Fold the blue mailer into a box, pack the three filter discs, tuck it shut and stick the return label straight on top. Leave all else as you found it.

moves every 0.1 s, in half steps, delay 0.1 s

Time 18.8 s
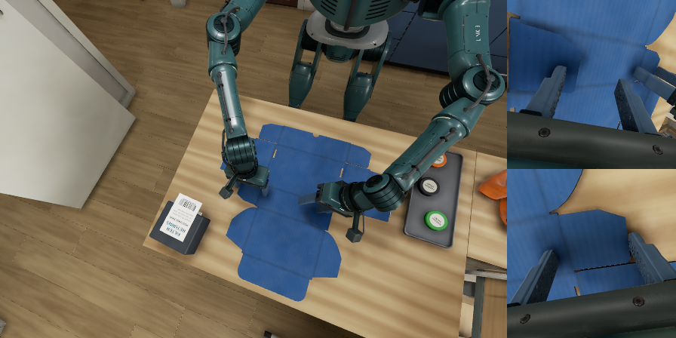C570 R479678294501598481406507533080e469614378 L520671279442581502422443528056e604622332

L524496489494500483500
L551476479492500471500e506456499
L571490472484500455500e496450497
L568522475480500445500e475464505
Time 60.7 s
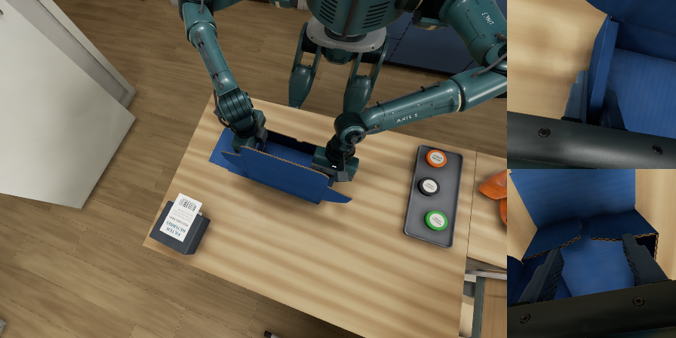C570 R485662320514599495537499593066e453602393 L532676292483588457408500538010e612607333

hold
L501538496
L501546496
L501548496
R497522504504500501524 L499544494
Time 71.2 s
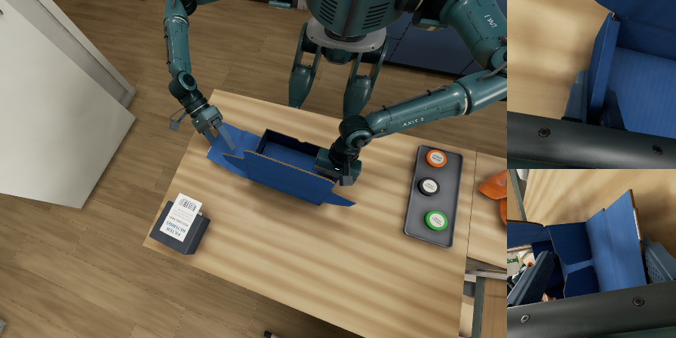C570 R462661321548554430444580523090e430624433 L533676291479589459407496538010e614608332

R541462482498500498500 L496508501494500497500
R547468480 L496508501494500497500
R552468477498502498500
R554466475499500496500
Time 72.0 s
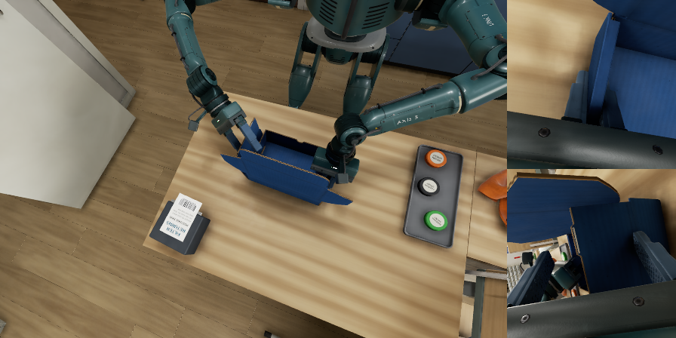C570 R482647312552547429451585521090e432617423 L533676292483589457407500538010e612607332

R545488480497500495500e510488473
R545506480
R541528484 L496508501498502502500
R527534492501498496509
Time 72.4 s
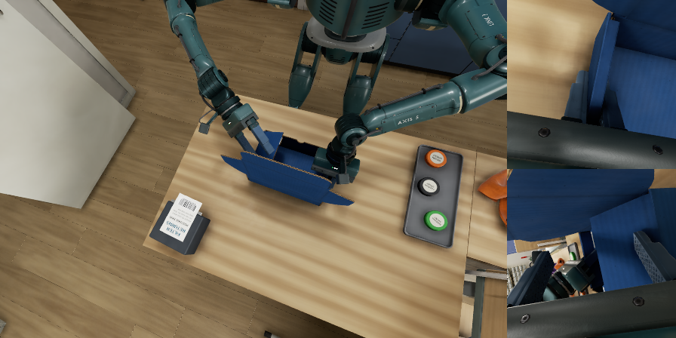C570 R491645308552545427453586519090e434614418 L533676291483589457407500537010e612607332

R474504510500500498500
R427464530502500500519
R404468539502500502500e481506560
R408498537501500504500e484512556 Le498500500
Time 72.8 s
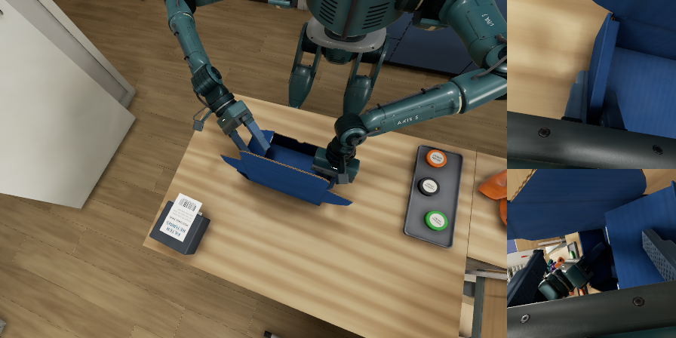C570 R481643313552546428452586520110e432616424 L533676291483589457407501538010e612607332

R417536533e487526549
R429558528e490530539
R457546518
hold
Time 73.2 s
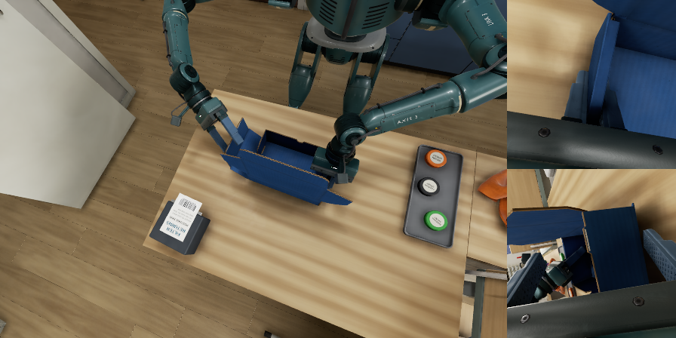C570 R467651318551547428451585520110e430621431 L532676292483589457408501538010e612607333

R498502500
hold
R502506498
R517534494
R532558486500498498500
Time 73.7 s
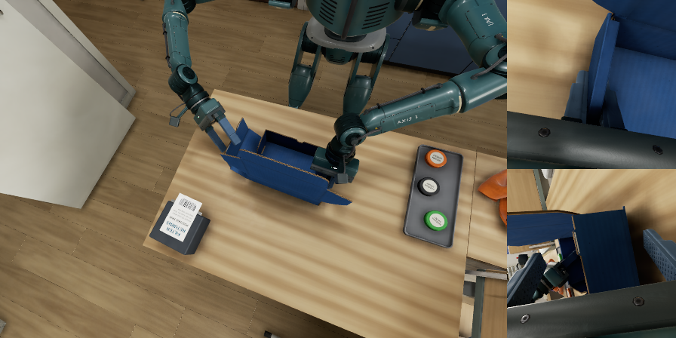C570 R466652319551547428451585520110e430622432 L532676292483589457408501538010e612607333

R543540482497498490500
R547504478492500483500e507538481
R549478481489500476500e505540491
R541470484488500470497e507546491
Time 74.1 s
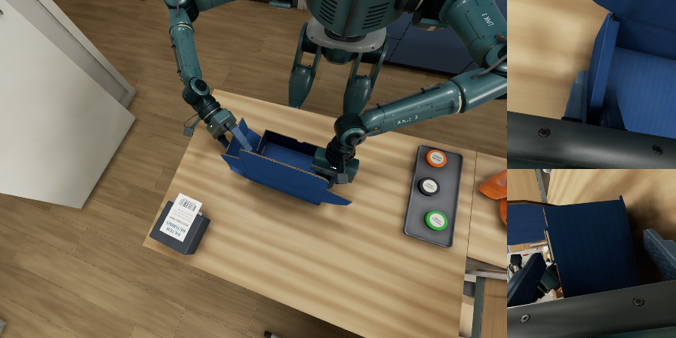C570 R475659315555541427457588518110e431628428 L532676292483589457408500538010e612606333

R532470486488500470500e508552497
R520478491488500472471e510554501
R511488495493500481500e508538501
Re504516501
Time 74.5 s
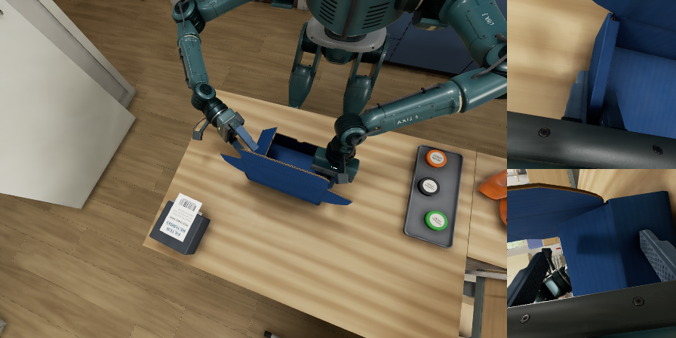C570 R482653313562523425476597510098e433638427 L533676292483589457408500538010e612607333

hold
R506496499
hold
R508500499502500502494
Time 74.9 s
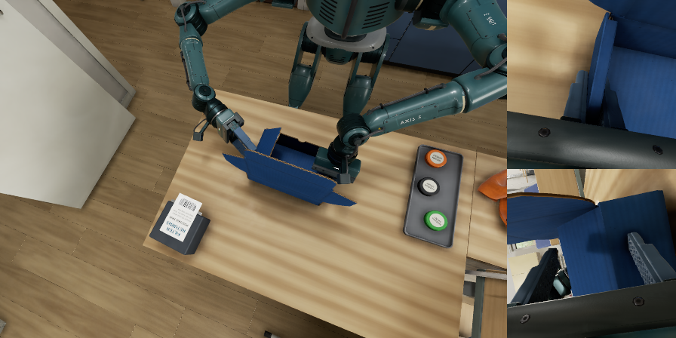C570 R481653312562521424479597509078e433640428 L533676291481589458408499539010e613607332

R513516496509498523500
R519530495520496547491e496440469
R523530493526498560500
R523522491529500567496
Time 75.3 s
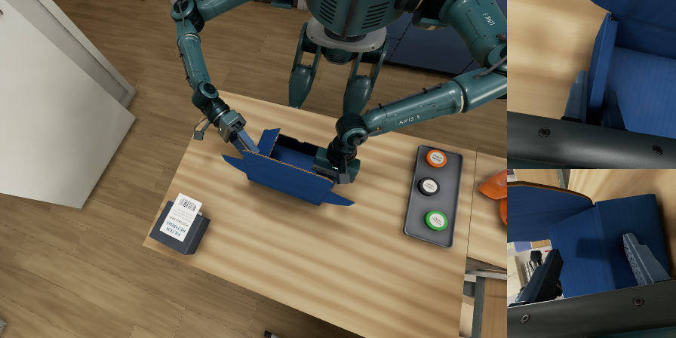C570 R482656312557537427461591516068e433633425 L533676291483589457407500537010e612607332

R521518491530498571500
R518518490530498573497
R513522492528500571500
R509524493527500568493e558442415
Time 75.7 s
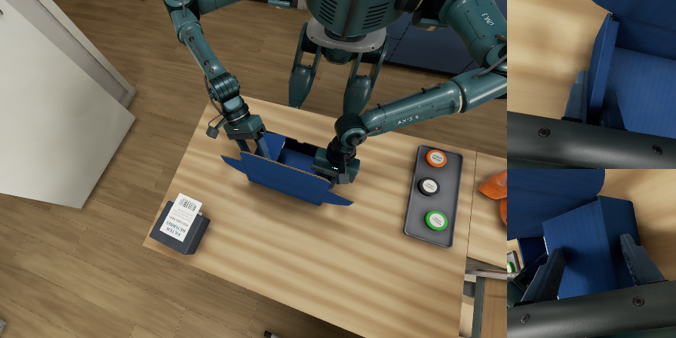C570 R486660311528575439422554531062e437616411 L533676291484589457407501537010e612607333

R505530497524500560500e561452424
R503536496521498549490
R498542500514500532500
R500548500506498515488
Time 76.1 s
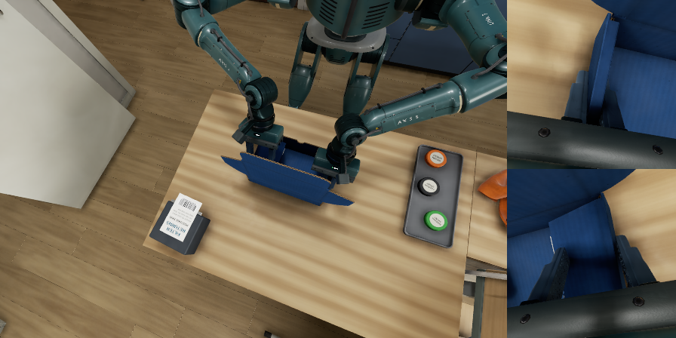C570 R487665311489588454408508538049e450606395 L533676291484589457407501537010e612607333

R496548501503498505500
R498544502502498498490
R493530503500500498490
R493518503500500498490
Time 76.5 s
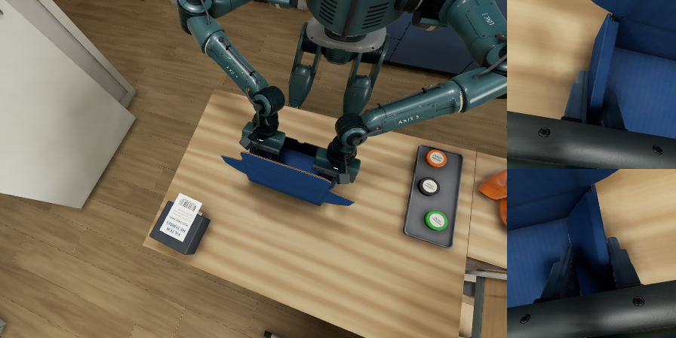C570 R485672311482588457407500538032e451608393 L533676291483589457407501537010e612607333

R489508505500500500490
R487506504502500500490
R487506504502500502490
R490506503501500504490
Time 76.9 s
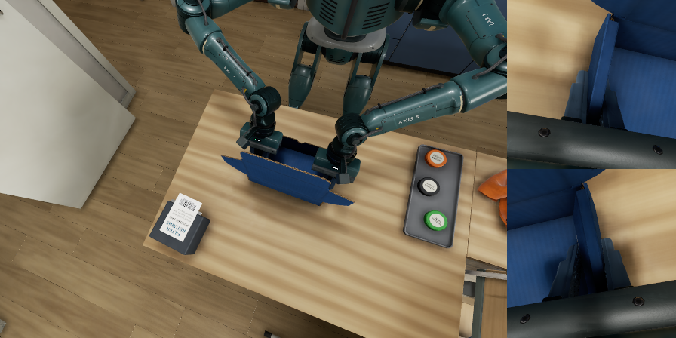C570 R484673312484588456407502538023e449609395 L533676291483589457407501537010e612607333

R492514501503500505490
R494524501503500505490
R494536499
R498548500
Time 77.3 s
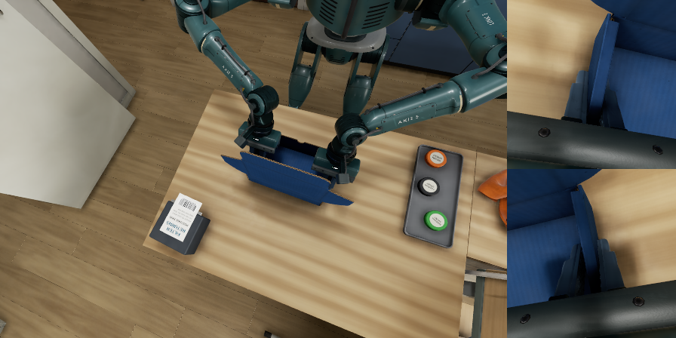C570 R483672312484588456407502538013e449609396 L533676291483589457407501537010e612607333

R498550500
hold
hold
hold
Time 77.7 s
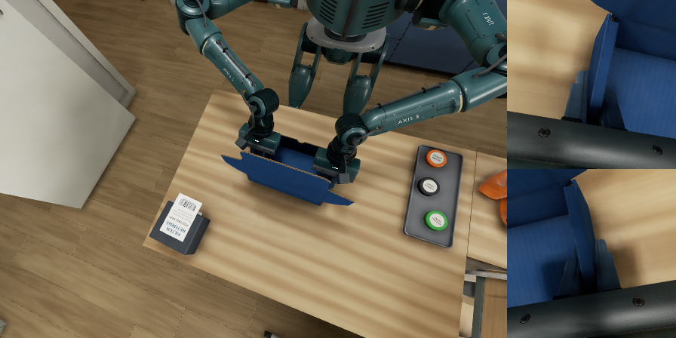C570 R482675313483588456408501538011e449610395 L533676291483589457407501537010e612607333

R500538498
R500544498
R500548498
R500544498
R501526496
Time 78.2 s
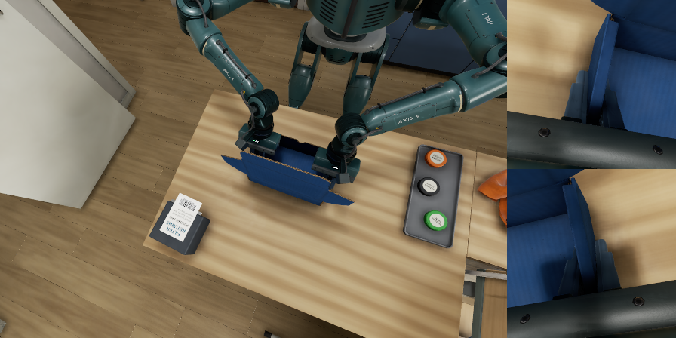C570 R482676313483589457407501538011e449611395 L533676291483589457407501537010e612607333

R501508496e502494498
R501504496e502494498
Re502496498
hold
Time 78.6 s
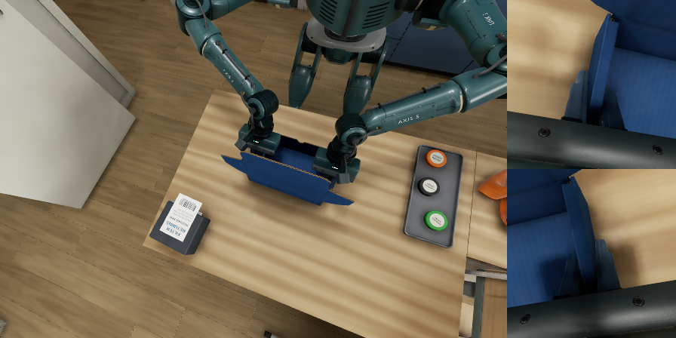C570 R482676313484590459407501538011e449610395 L533676291483589457407501537010e612607333

hold
R498504498495498503495
R496504499495498503495
R496504499495498503495
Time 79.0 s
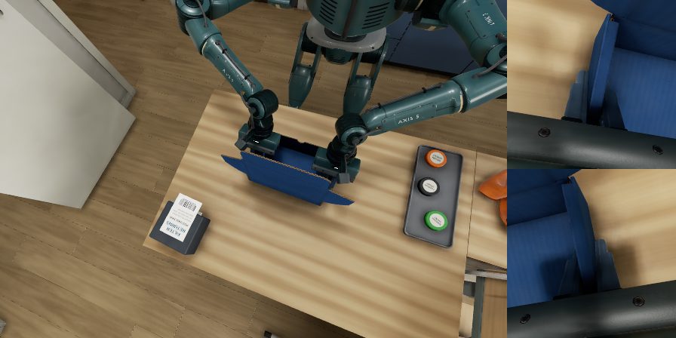C570 R482676313484590459407501538010e449610395 L533676291483589457407501537010e612607333

R498506500495498503495
R498514500
R498524498
R498532498
R498536500
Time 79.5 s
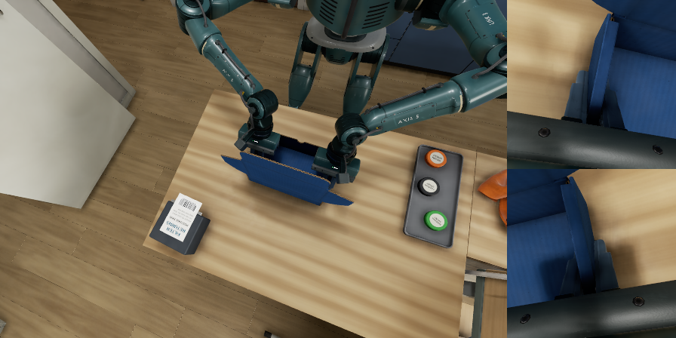C570 R482676313484590459408501538008e449610395 L533676291483589457407501537010e612607333

R498540500
R498544500493498503505
hold
R496544499495498503509
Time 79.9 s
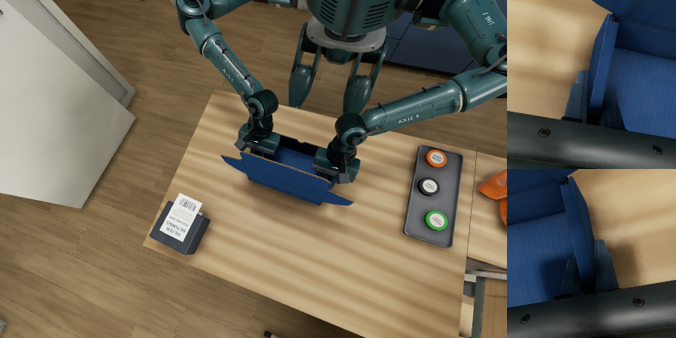C570 R482676313484590459408501538009e449610395 L533676291483589457407501537010e612607332

hold
R496540497
R496542497
hold
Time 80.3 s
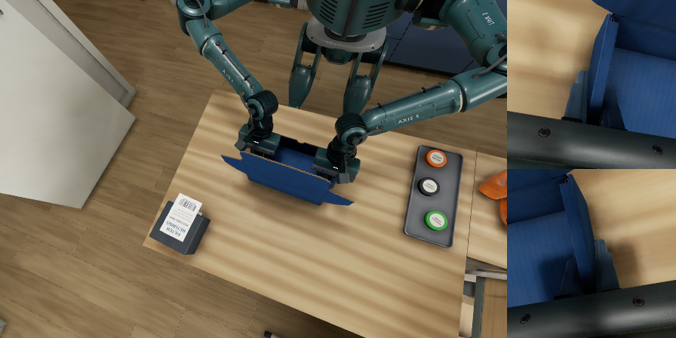C570 R482676313484590460407501538009e449610395 L533676291483589457407501537010e612607333

hold
R496542497
hold
hold
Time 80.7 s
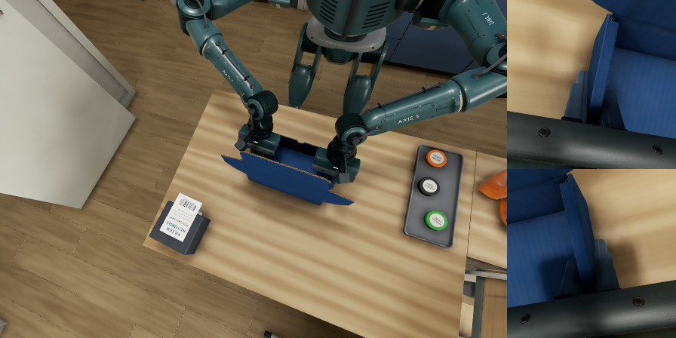C570 R482677313484590460407501538009e449610395 L533676291483589457407501537010e612607333

R498524498
R499506496491500505516 L492510501500502502516
R501502496
L494510501
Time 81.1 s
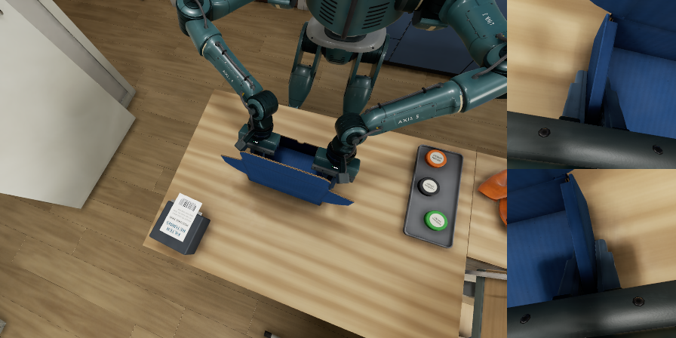C570 R483676313484590459407501538015e449610395 L533676292483589457407500538017e612607333

hold
R496502499495500503500 L498502502
R500466512 L504468513
R503424525e490456525 L513428524
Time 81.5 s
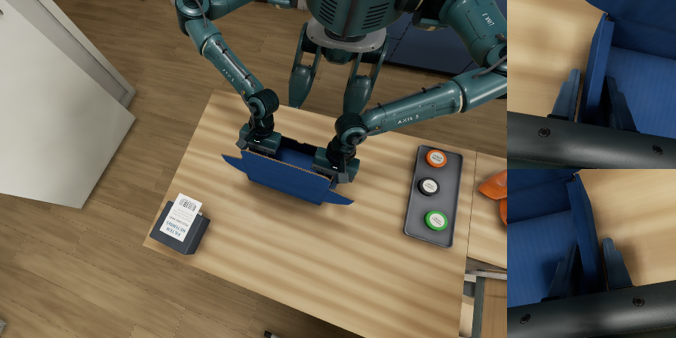C570 R483674314484589458407501537025e448609396 L533674292483589457408500538026e613605333

R506398531e492446529 L518402531
R506400531500508498514e496450526 L525406526502494500540
R485412520507536477500 L551444497509472505540
R466422511514568456500 L581482469519446511538
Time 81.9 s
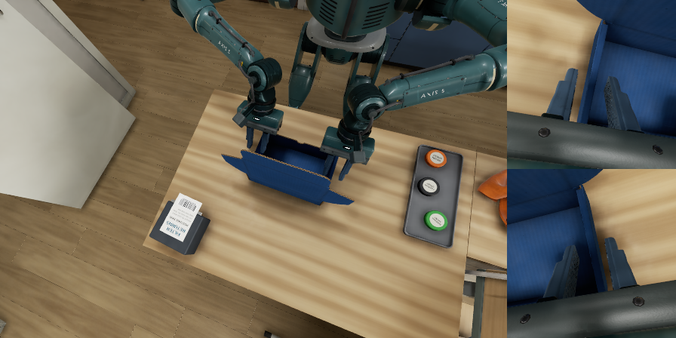C570 R483652320485591460412506547039e447599402 L540655297485589457405498530041e621596336

R459430506516582444500 L599500455524434514500e554506504
R459430506516584442500 L601502454524432514500e552506505
R457428504516584442500 L599500455524432514500e550508507
R458430496518584442500 L601500456524432514500e546512506
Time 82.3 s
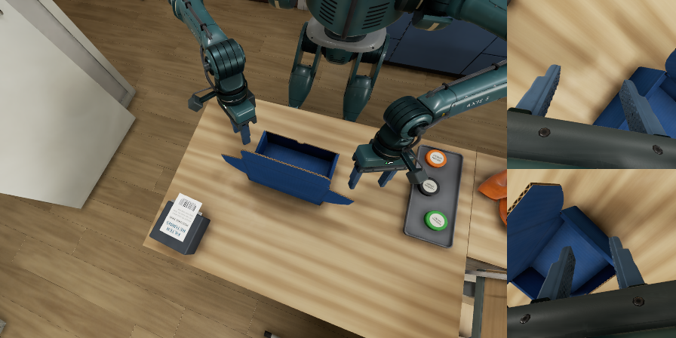C570 R475638321504597474455525586039e446598404 L559655288493594467402487485070e630597336

R459444474518584444500 L601500454522432513500e543512508
R465458449516582444500 L600500454522432513500e534514505
R472474429515576450500 L600500454525432512500e527514506
R476486428512564457500 L600502454525432512500e520516503
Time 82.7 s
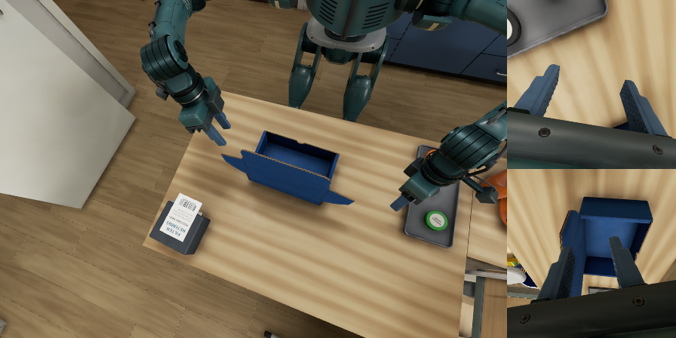C570 R467627314531592476524517596039e449597400 L581655279495598482424485437070e639600338

R484496453508538475500 L599504455522434513500e516518500
R492500483 L595512459522434513500e508520497
L571544470523432511500
R498500500498500502500 L541572482521438511500
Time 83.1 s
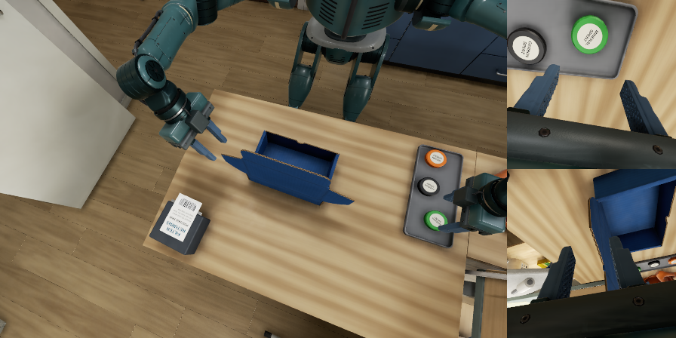C570 R465626306540588473547506588039e456599391 L602657270490599496466493406070e642604338

L518556490513462508500
L505518497504486503500
hold
hold
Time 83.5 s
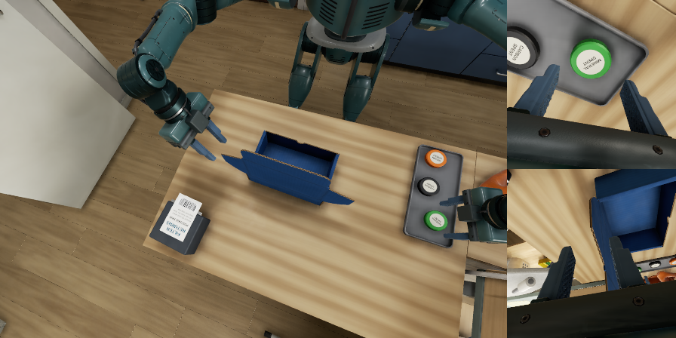C570 R465626306540588472547507588039e455599392 L605666268486599502490500400070e642610337

L500502500
hold
L500516500
L500546502
L502560502
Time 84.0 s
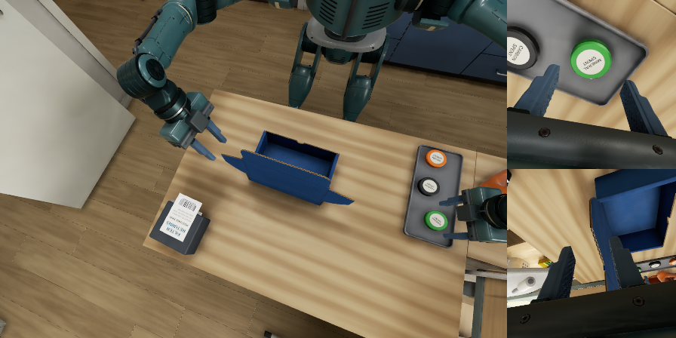C570 R465626306539588472547507588039e455599392 L605667268486599501490500401070e642610337

L502550500500498500500
L500528500500498500479
L500512500
hold
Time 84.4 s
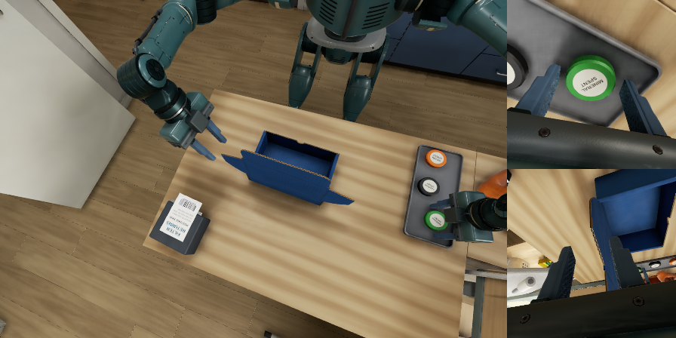C570 R465626306539588472547507588039e455599392 L605677269486599502490500400064e642615336

hold
hold
hold
L500492500e498490500
L500476500e498480502
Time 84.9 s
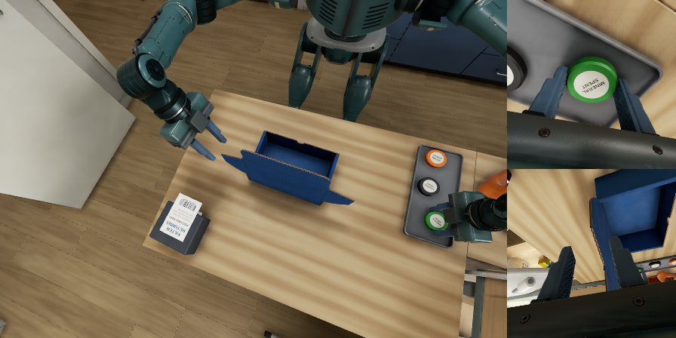C570 R465626306539588472547507588039e455599392 L605678269486599501490500400053e642615336

L498446500
R500500500 L498414500
L483402508
L454414522
